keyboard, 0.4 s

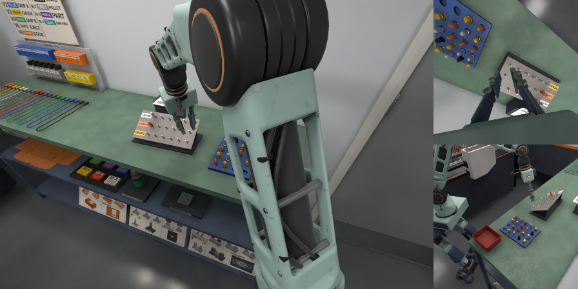R -106 420 575, 4 95 31, -89 17 -43, 27. Base. Camera 562, 0 66 75, 100 0 0

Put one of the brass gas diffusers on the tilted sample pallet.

> d78 f16 s46 k11 e2 j2
